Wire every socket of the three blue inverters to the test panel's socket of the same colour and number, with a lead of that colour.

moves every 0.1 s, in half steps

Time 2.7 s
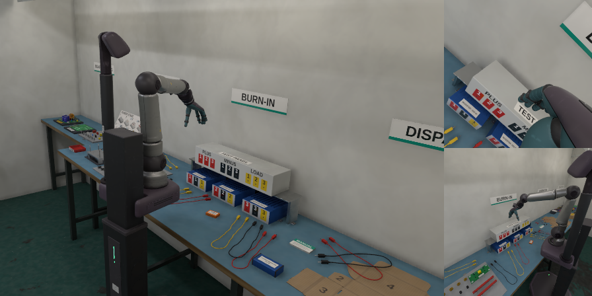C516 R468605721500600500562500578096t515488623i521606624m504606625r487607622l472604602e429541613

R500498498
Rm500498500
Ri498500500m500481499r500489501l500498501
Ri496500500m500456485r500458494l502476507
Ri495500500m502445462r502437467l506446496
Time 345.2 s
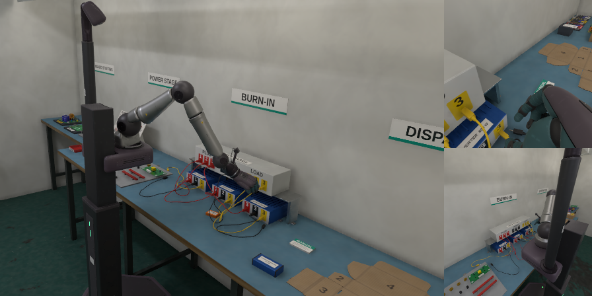C516 R549667645526582551588501453015t515526624i515568626m506543574r490540566l479539559e462552632

R545512436500492498500
R542518444500492498500e484574410
R545546447500492498500e508584449
R544578452500494498500e535596485
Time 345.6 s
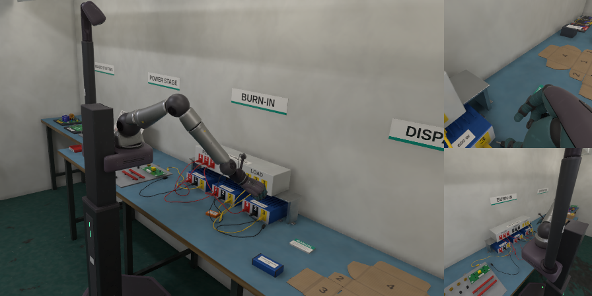C516 R557670635524582552590501457015t515526624i515568626m506543574r490540566l479539559e459564616

R535610473500494498500e543610499
R523622496e535616496
R511616508e524614490
R506602511e513598492
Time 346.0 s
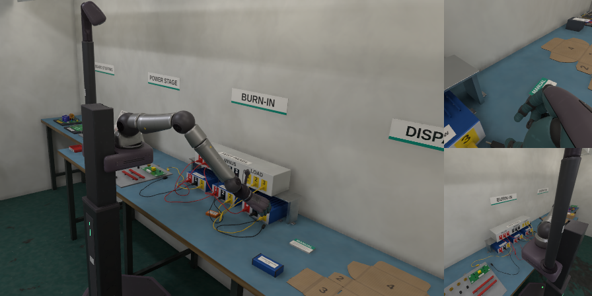C516 R562689632523582553592501460015t515526624i515568626m506543574r490540566l479539559e466582616

R502582511
R501564508
R499540506
hold
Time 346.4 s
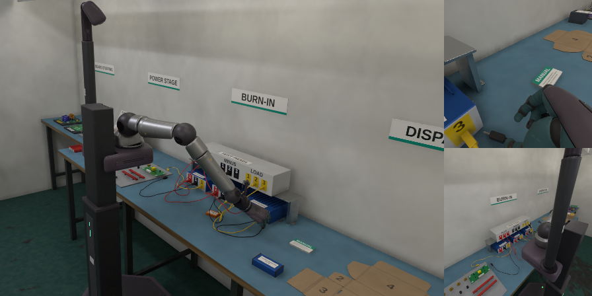C516 R562701633523582553591500460015t515526624i515568626m506543574r490540566l479539559e467593615

hold
hold
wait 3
R497496504
R495496503
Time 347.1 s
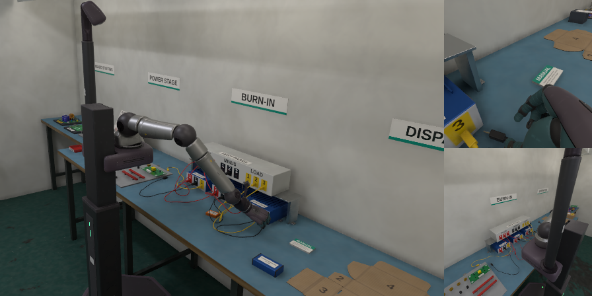C516 R562702634523582553591500459015t515526624i515568626m506543574r490540566l479539559e467594615

hold
R496498501
hold
hold
R503510517t500502500i500497500
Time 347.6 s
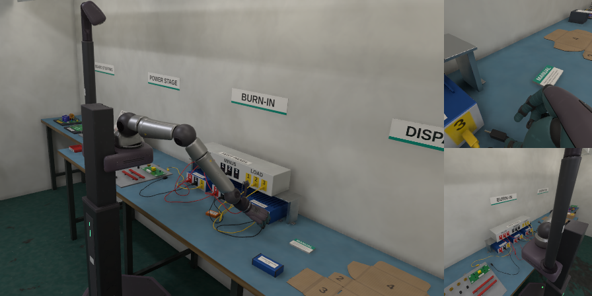C516 R562702634523582553591500460015t515526624i515568626m506543574r490540566l479539559e467594615

R509522532t501507499i501492498m500500499r500500499
R512538540498502500500t500502500i500498500m500501500r500501500
R510546536t501509498i501490498m500500499r500501499l500500499
R506544523t500498501i499503501m500500501r500500501l500500501
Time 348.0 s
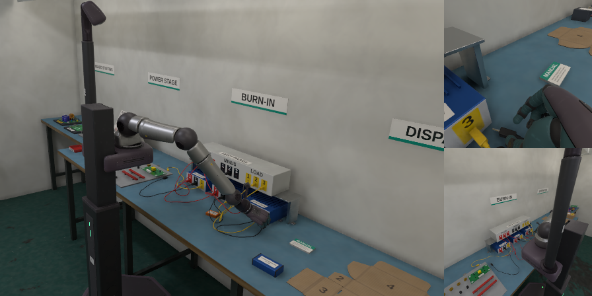C516 R564707639524582552591500459008t515531624i516563625m506544574r490540566l479539559e469599617

R502536511500500500500
R499522504l500500501
hold
hold
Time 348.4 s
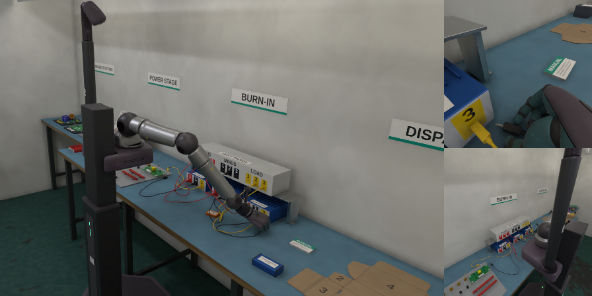C516 R565712641523582552591500459011t515529625i515565625m506543575r490540566l479539560e469604619

Rt500499500
hold
Rt499498500
R498498500
Rt499504500i500495500
hold
R498496500t500505500i501494500
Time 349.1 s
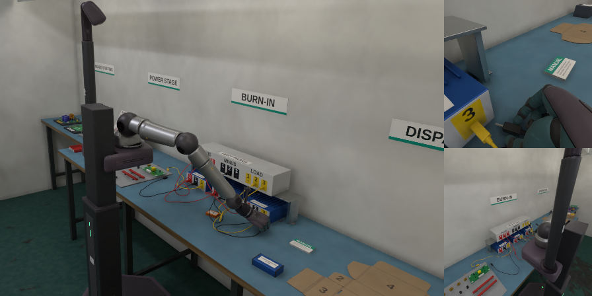C516 R565712641523582552591500459007t515531625i515562626m506543575r490540566l479539560e469604619

Rt500505500i501494500
Rt500505500i501494500
Rt500501500i500498500
R498494502t500508498i501491497m500500499r500500499l500500499
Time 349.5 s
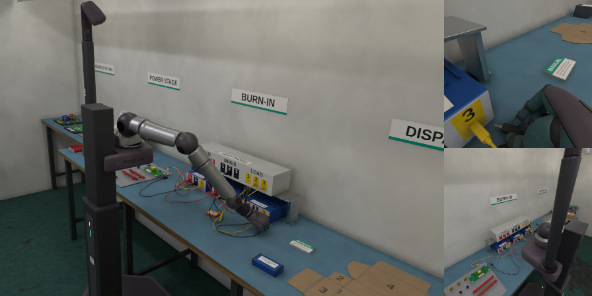C516 R565712641523582552591500459003t515534625i516559626m506543575r490540566l479539560e469604619

R498482502t501515495i503484494m500500497r500500497l501500497
R498468502t502520493i504480492
R498456500i503481493m500500497r500500497l501501497
R498452500m500500497r500500497l501500497
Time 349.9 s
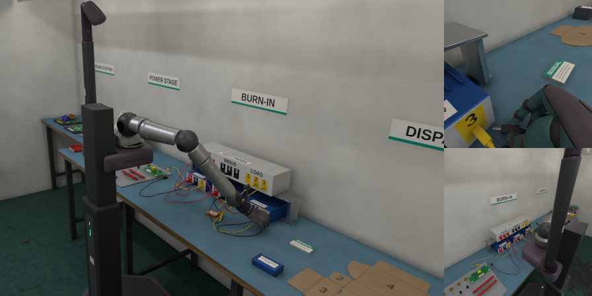C516 R565708641524582552591500459000t514535624i520557626m506543572r490540563l479539557e469600618

R496464501m500500497r500500497l501500497
Rm500500497r500500497l500500498
Rm500500497r500500497l500500498
hold
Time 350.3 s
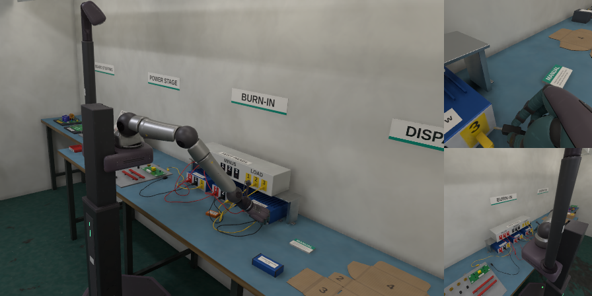C516 R565704641524582552591500459000t514535625i516557626m506544568r491540560l479539554e469596618

Rm500500497r500501497l500501498
hold
R496484499m500500497
R494460499500504500500m500501498r499501499l500501499
R490428498500506500500
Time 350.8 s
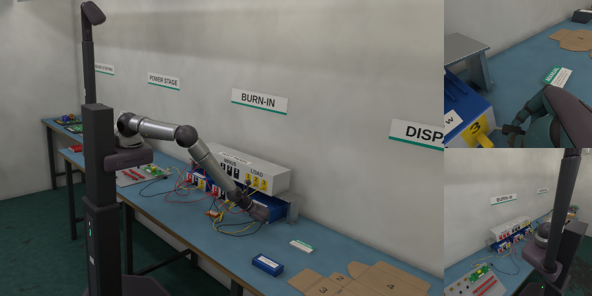C516 R565702641524582552591500459001t514535625i516557626m506544564r490541557l479540552e469594618

R486398500500508500500
R482376501500510500500m500500499r500502499l500501499
R480362501500512500500
R478356500500512500500
